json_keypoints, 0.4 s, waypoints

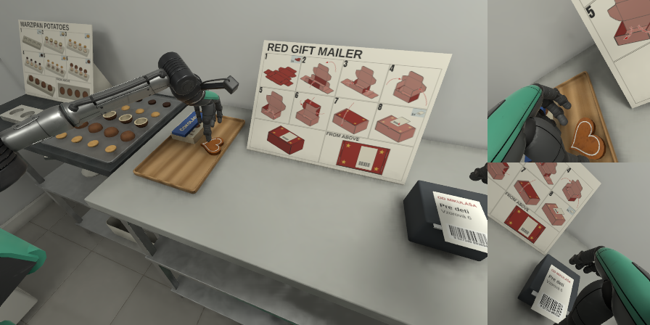R 428 -217 1042, 15 0 -99, 99 0 15, 96, tips 15 -12 123, 21 106 124, 4 106 125, -13 107 122, -28 103 103. L 585 325 958, 0 0 -100, -98 -19 0, 63, tips 15 -1 124, 21 -91 126, 4 -68 125, -12 -54 122, -28 -57 110. Base. Head 22 38. Camera 124 32 1325, 66 29 -69, 37 -93 -4
{"right": {"points": [410.1, -216.7, 1161.0, 370.4, -217.1, 1033.7, 485.1, -216.8, 1050.8], "thumb": [14.6, -12.3, 122.8], "index": [21.0, 106.1, 124.0], "middle": [4.1, 106.5, 125.5], "ring": [-12.8, 106.8, 121.9], "little": [-27.8, 103.2, 102.9]}, "left": {"points": [585.0, 325.5, 1078.0, 544.1, 317.4, 958.0, 625.7, 333.2, 957.9], "thumb": [14.9, -1.0, 124.3], "index": [20.8, -90.6, 125.5], "middle": [4.2, -67.7, 125.2], "ring": [-12.3, -54.1, 121.8], "little": [-27.6, -57.0, 109.7]}, "base": [0.0, 0.0, 0.000], "head": [0.383, 0.665]}

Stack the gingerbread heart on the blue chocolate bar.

{"right": {"points": [410.0, -216.8, 1160.9, 370.3, -217.1, 1033.7, 485.0, -216.8, 1050.8], "thumb": [14.7, -12.4, 122.7], "index": [21.1, 105.4, 123.9], "middle": [4.5, 105.9, 125.3], "ring": [-12.8, 106.7, 122.0], "little": [-28.0, 104.5, 101.9]}, "left": {"points": [585.0, 325.7, 1077.6, 545.8, 318.0, 957.7, 623.9, 333.0, 957.5], "thumb": [14.8, -1.1, 124.2], "index": [20.8, -90.7, 125.5], "middle": [4.2, -59.5, 125.2], "ring": [-12.2, -51.2, 121.7], "little": [-27.5, -53.5, 109.7]}, "base": [0.0, 0.1, 0.000], "head": [0.382, 0.665]}
